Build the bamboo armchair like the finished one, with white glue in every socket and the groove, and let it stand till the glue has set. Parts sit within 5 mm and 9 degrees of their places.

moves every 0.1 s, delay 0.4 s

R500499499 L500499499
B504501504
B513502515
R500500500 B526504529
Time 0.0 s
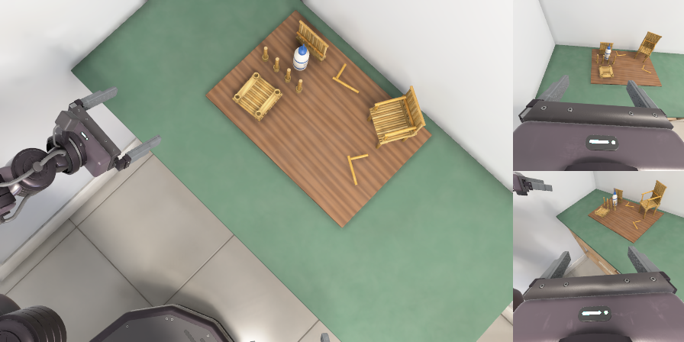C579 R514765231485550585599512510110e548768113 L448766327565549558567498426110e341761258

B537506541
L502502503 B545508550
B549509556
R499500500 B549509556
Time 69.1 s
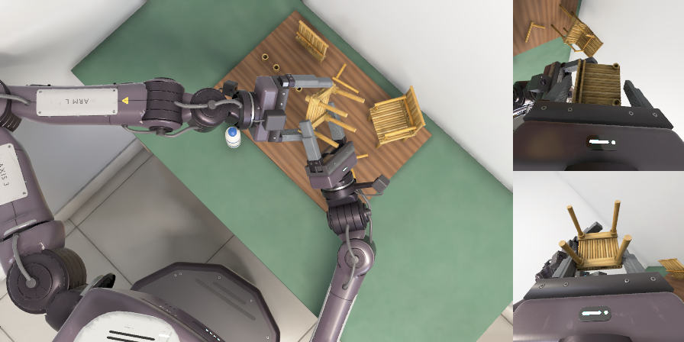C579 R528774331469451582555561557079e526825203 L532772332595529511515426565085e390747323

L500499499500500500492
hold
hold
R500499498500500500520
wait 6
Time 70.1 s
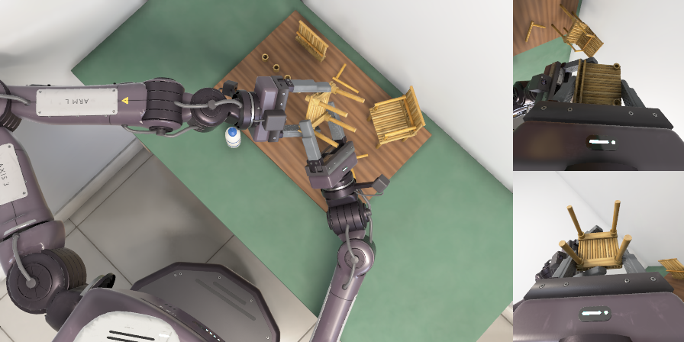C579 R528773331469451582555561557092e526825203 L532772332595529511515426565079e390747323

hold
R504506488
R509513476
R512517469
R513518468499500498500 L500500498502500501500
R514518472494501492500 L495504502509503503500
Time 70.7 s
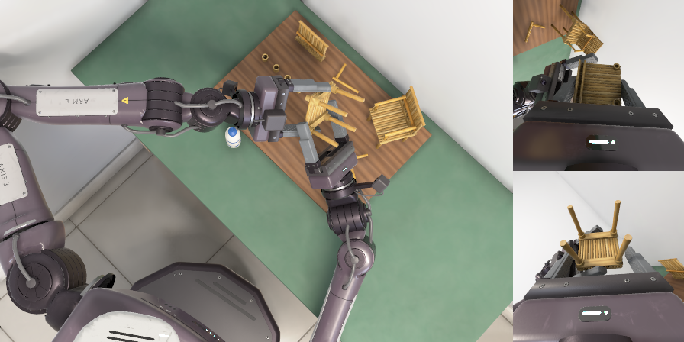C579 R529775330469451582555561557099e526825202 L532772332595529511515426565079e390747323

R515517477490502486500 L490509507517507505500
R517518478486503481500e529489473 L484515511526511508500
R519520476483502477500e534483472 L479520514534514510500
R521521474482500475500e540477474 L476522516538517511500
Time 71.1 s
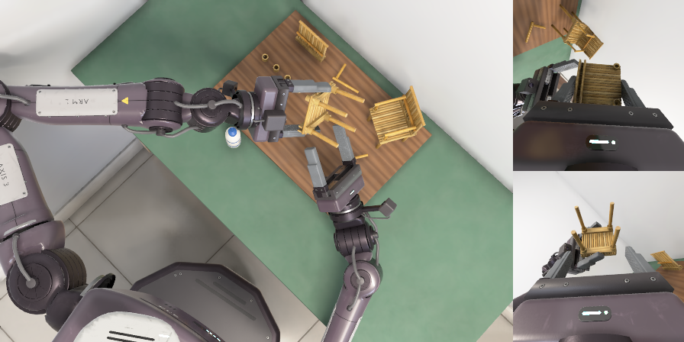C579 R534782318468454583557560555099e529825188 L531773332595529511516424563079e389747323

R521522474483499475500 L477522515538519511500
R521522474483498475500 L477523515538520510500
R521521473483496475500 L476522516538521510500
R522521472483494475500 L476523516537522510500
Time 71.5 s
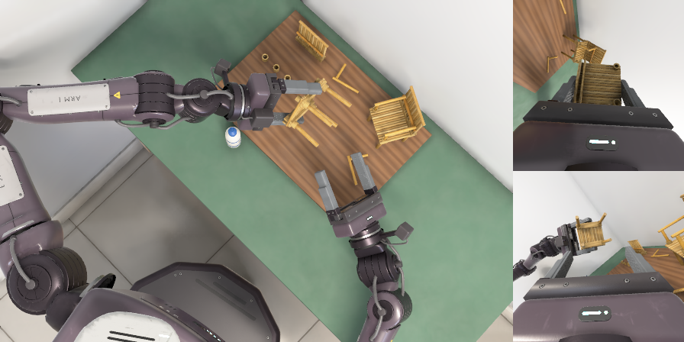C579 R543792306461491591579548539099e544818175 L522782339592539508538408513079e384745321

R522520472483493475500 L476522516536523509500
R522520473484491476500 L476523516535524509500
R520519474485490478500e526467501 L476522516535525509500
R516514478488492483500 L476522516535526509500
